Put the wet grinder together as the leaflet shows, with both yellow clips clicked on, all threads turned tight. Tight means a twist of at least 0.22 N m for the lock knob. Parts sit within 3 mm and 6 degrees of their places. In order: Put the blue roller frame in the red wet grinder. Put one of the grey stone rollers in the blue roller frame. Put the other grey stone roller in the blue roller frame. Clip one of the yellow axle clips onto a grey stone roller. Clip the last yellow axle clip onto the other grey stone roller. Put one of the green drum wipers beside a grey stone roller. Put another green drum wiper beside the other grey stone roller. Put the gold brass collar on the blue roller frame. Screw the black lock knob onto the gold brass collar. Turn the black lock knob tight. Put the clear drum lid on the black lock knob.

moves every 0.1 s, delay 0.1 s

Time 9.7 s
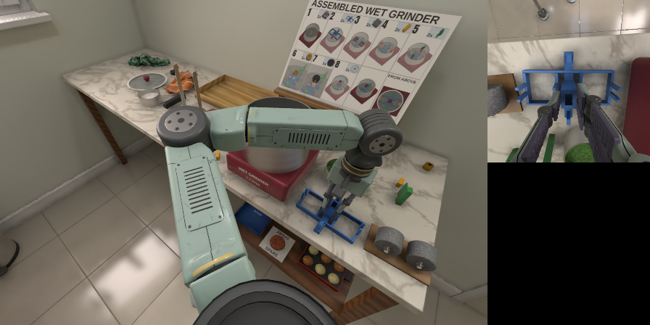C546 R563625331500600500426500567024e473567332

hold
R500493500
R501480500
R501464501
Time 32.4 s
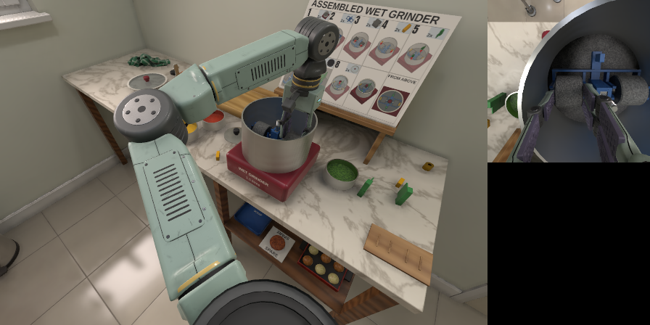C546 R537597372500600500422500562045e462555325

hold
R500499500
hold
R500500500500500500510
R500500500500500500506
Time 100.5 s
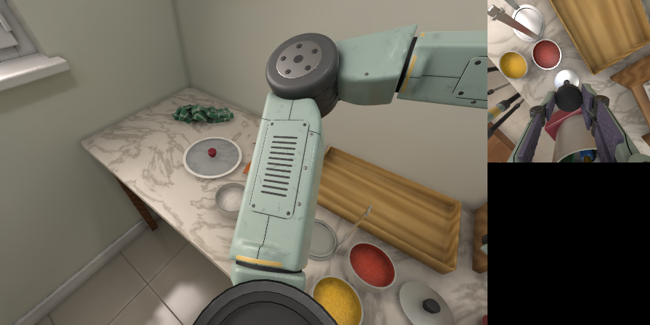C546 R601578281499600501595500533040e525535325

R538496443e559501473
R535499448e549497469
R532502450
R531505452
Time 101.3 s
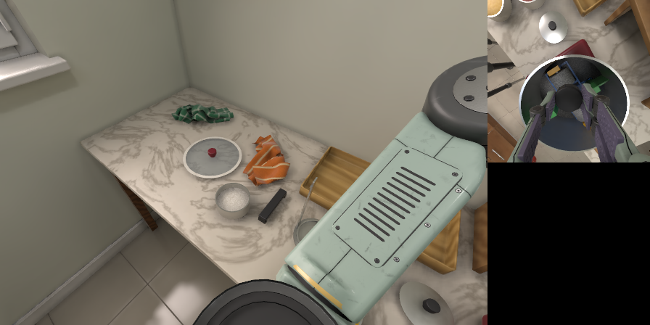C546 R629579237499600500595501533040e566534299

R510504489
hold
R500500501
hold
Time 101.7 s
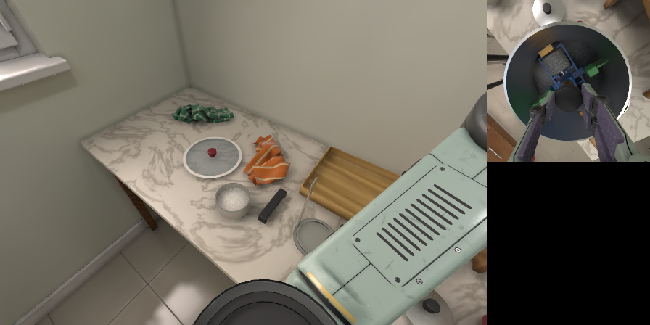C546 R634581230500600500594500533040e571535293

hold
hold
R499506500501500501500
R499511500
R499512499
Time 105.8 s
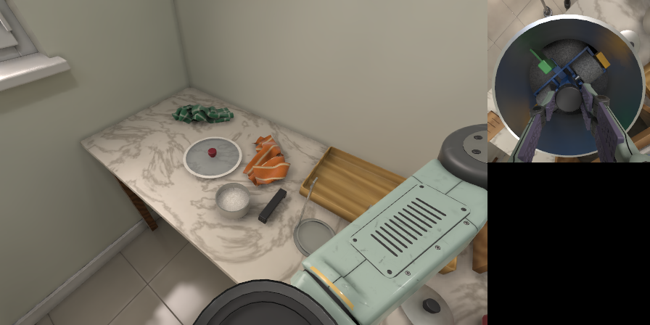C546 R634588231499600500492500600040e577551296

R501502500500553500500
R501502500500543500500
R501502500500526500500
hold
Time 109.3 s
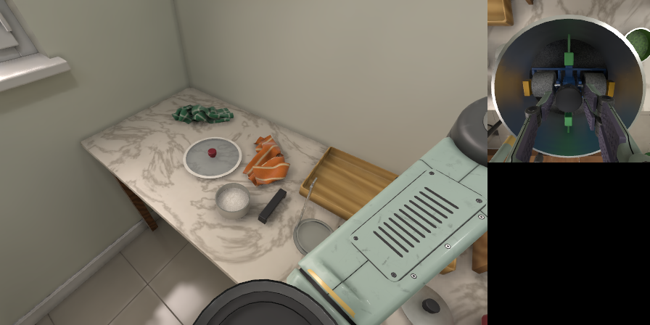C546 R634588231500600501585500447049e572541295

R500500500500441500500e500499499
R500500501500448500500
R500501500500458500500e500499499
R500500500501475500500
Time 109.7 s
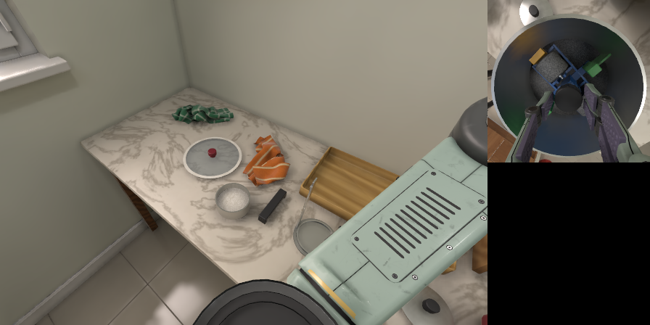C546 R634588231499600501597500523049e572540295

R500500499500491500500
hold
hold
hold
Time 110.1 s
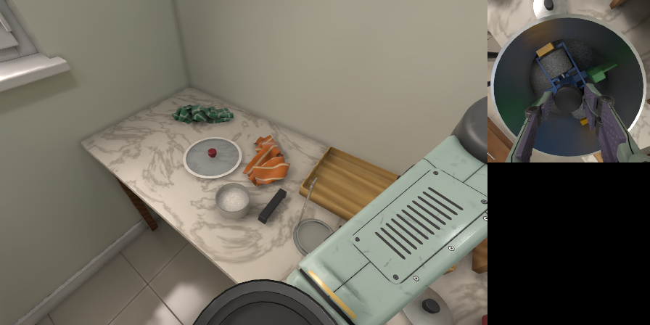C546 R634588231499600501593500537049e572539294

hold
hold
R500501500
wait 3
R499499500500515500460
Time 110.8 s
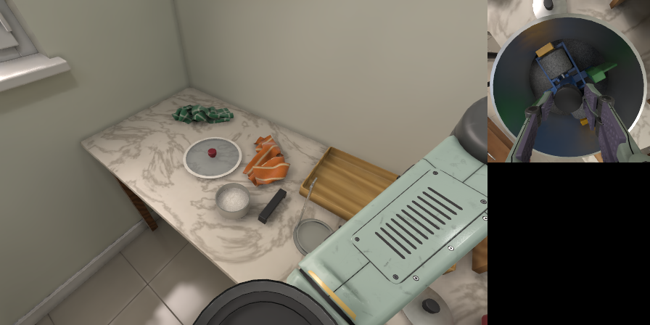C546 R634589231499600501593500537049e572539295

R499499500500532500460
R500500500500547500460
R500501500500555500460
R500501500500560500490
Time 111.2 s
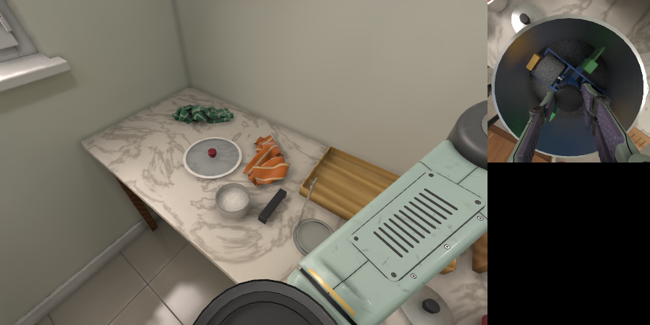C546 R634588231500600501599500488041e573542295

R500501500500560500490e506517503
R500501500500560500490
R500501500500561500500
R500501500500562500500
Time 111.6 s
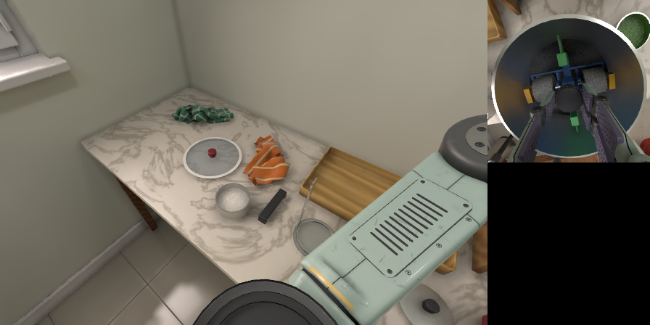C546 R634588231501600501556500417040e575548296

R500501500500560501500e500502501
R500501500500561501500
R500501500500561501500
R500501500500561501500e499499500
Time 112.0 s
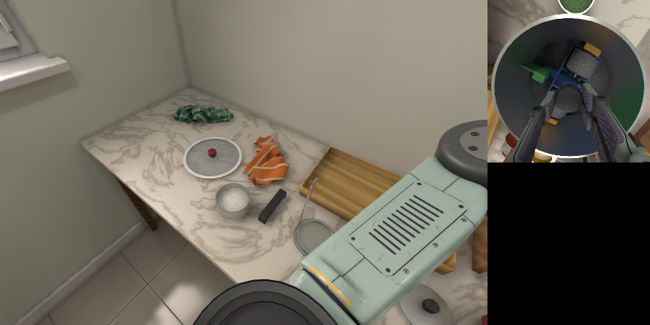C546 R634589231501600500473500404040e576550297

R500501500500561500500
R500501500500561500500e500502501
R500501500500560501500e499497500
R500501500500560501500
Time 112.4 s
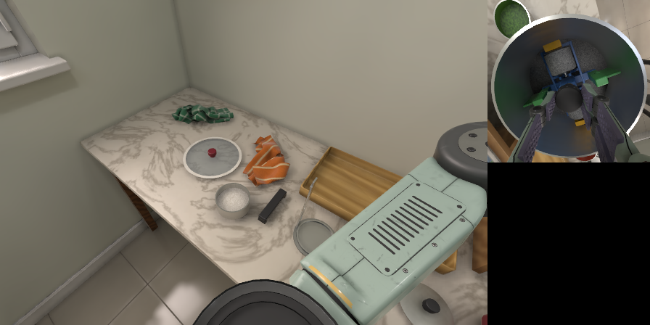C546 R634588231501600499409500458040e576551297

R500501500500558501500
R500501500500544501500e501501499
R500501500500531501500e497493500
R500501500500522501500
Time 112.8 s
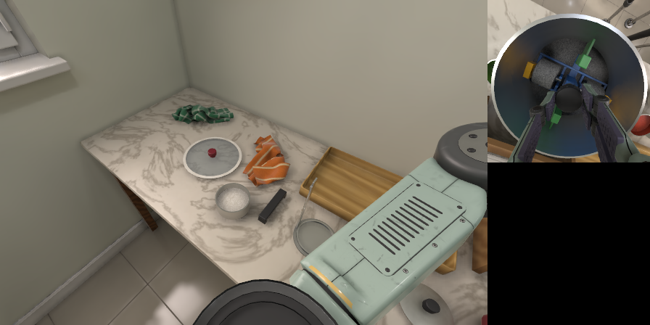C546 R634589230500600499404500527040e576551297

R500501500500521501500
R500501500500520501500
R500501500500523501500
R500501500501535501500e501500498
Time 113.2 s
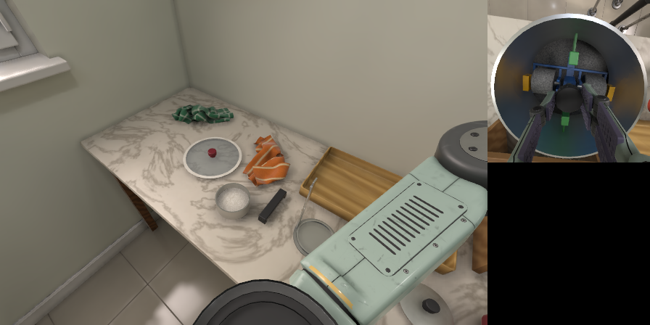C546 R634589231500600499416501555040e576551297

R500501500501550501500e499495498
R500501500501559501500
R500501500501561501500e501499498
R500501500501561501500e500497498
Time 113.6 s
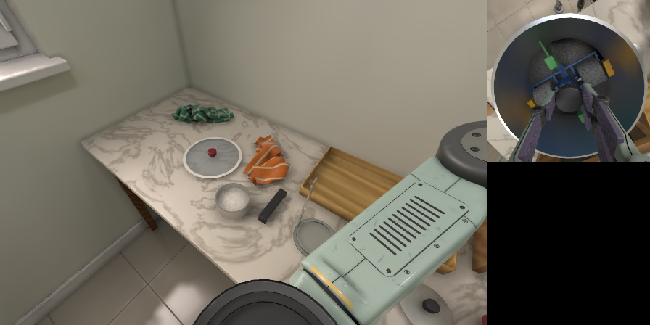C546 R634588231499600499471500596040e576550296

R500501500501560500500
R500501500501552500500
R500501500501542500500
R500501500501526500500
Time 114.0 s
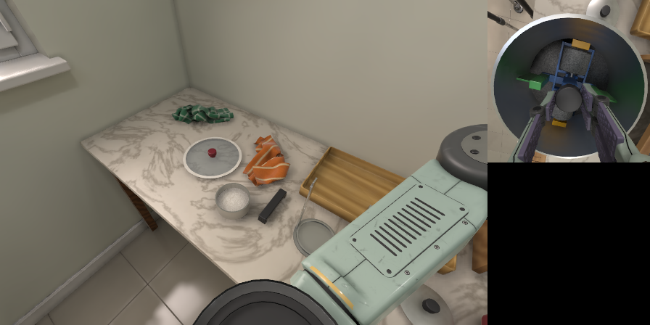C546 R634589230499600500547500588040e577551296

hold
hold
hold
R500500500501484500510
R500500500501467500509
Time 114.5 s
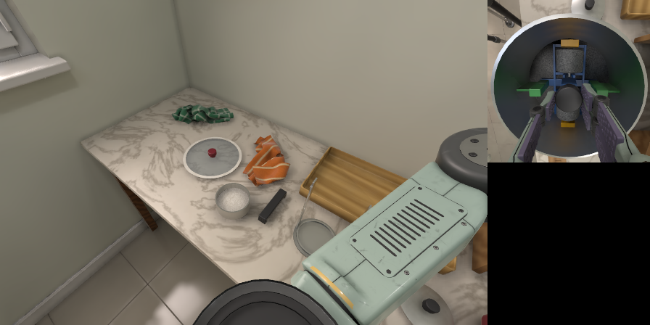C546 R634589231499600500561500579040e577553296

R500500500501452500500
R500500500500444499500
R500500500500441500500
R500500500500439500500
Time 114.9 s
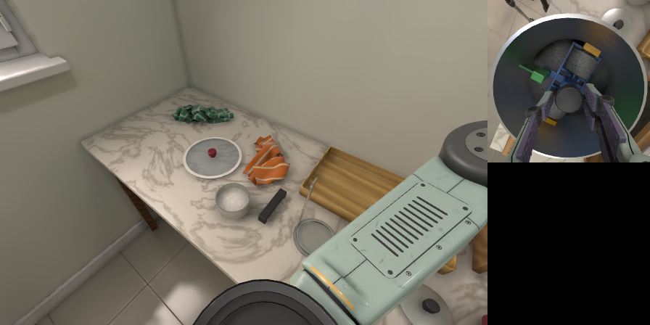C546 R634589231499600500506500600049e576549296

R500500500500440500500
R500499500500440499500
R500500500500438500500
R500500500500439500500e497493500
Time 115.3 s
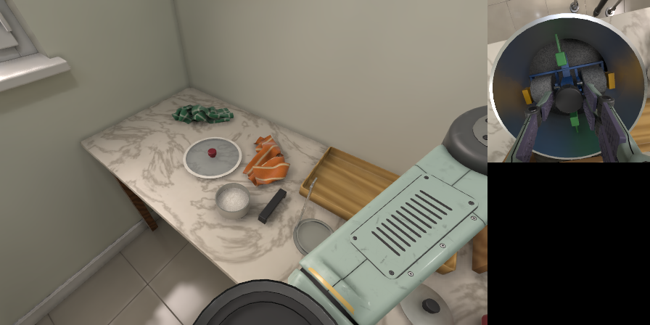C546 R634589230499600499428500569049e573544296

R500500500500439500500
R500500500500440500500e499500501
R500500500500440500500e500502501
R500500500500439500500e501504501
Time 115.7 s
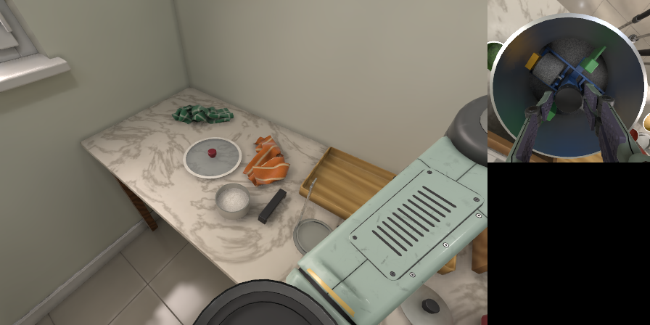C546 R634589231500600499401500490049e572541296

R500499500500439499500e500501501
R500500500500439499500e500499500
R500500500500439500500e501501499
R500500500500439500500
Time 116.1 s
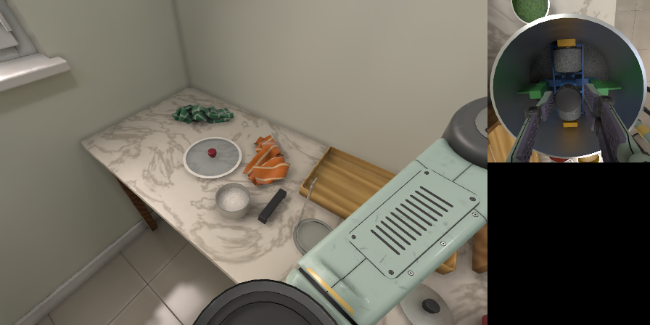C546 R634589230501600499443500418049e572542296

R500500500500439500500e502502499
R500500501500440500500
R500501500500439500500e501500499
R500500500500439500500e501500498
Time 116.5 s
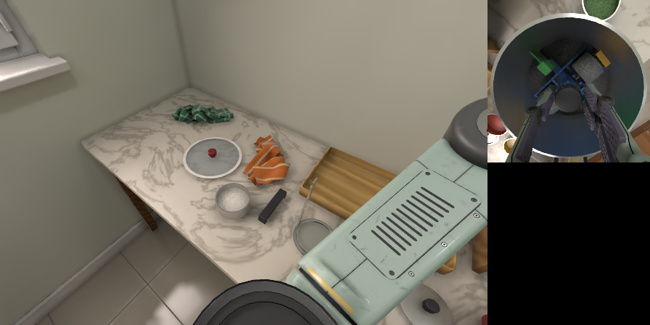C546 R634589231501600500515500401049e572541296

R500500499500439500500e501499498
R500500500500440500500e502502499
R500500500500438500500
R500500500500441500500
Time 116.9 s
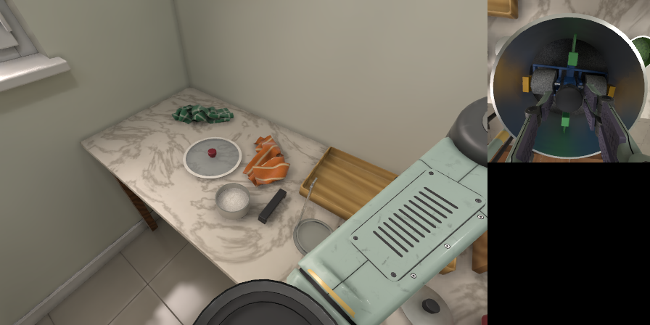C546 R634589231500600501590500457049e573541295

R500499501501448500500e496488496
R500499500500457500500
R500501500500476500500
R500500500500491500500
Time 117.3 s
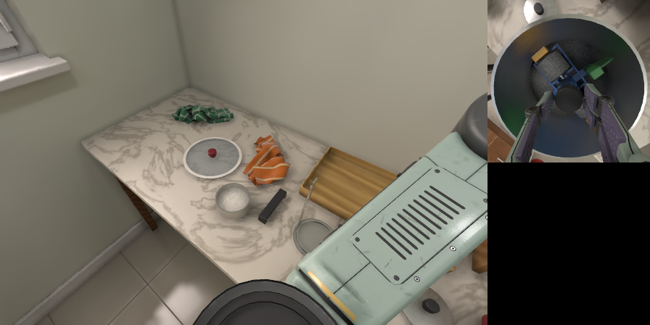C546 R634589231499600501596500529049e571537294

hold
hold
R500500500500516500460
R500500500500532500460
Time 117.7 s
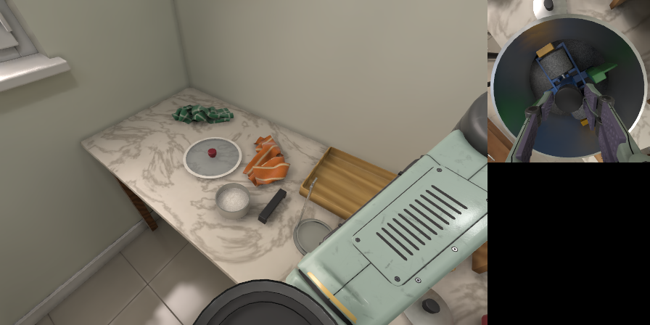C546 R634589231499600501593500537049e571537294

R500500500499547500460
R500500500500555500460
R501501500500560500490
R501501500500561500490
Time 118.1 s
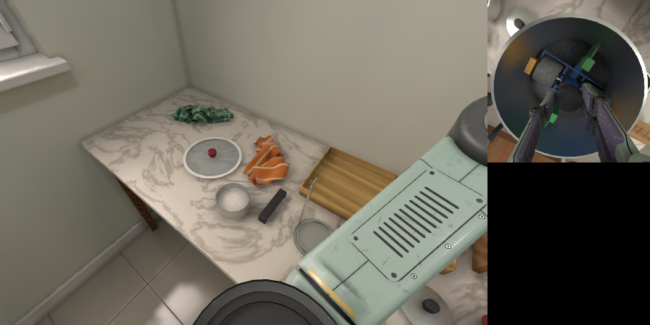C546 R634589231500600501598500478041e572541295

R501501500500561500490
R501501500500560500500e506518503
R501501500500560500500
R501501500500560500500
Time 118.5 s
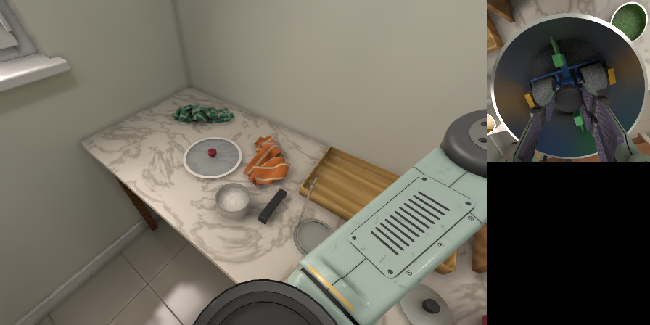C546 R634589231501600501546500411040e575547296

R500501500500560500500e502507501
R500501500500559500500e499499501
R500501500500544501500
R500501500500529501500
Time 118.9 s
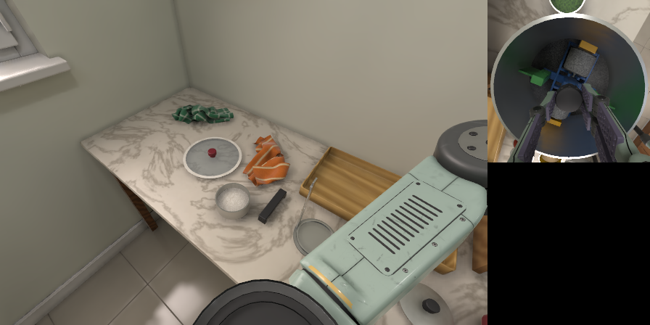C546 R634589231501600500464500407040e576550297

R500501499500522500500
R500501499500521500500
R500501499500520500500
R500501500500522500500e498497501
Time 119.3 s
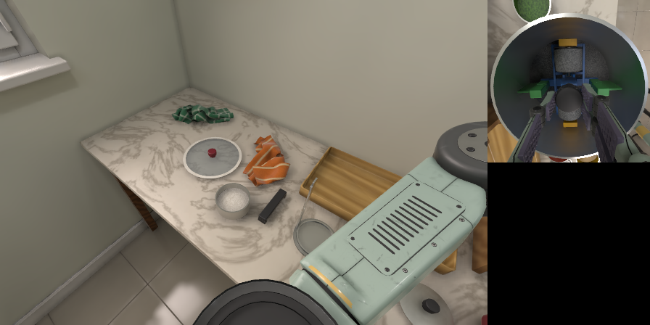C546 R634589231501600500432500426040e576551297

R500501500500536500500e498494500
R500501500500551500500
R500501500500559501500e500499499
R500501500500560501500
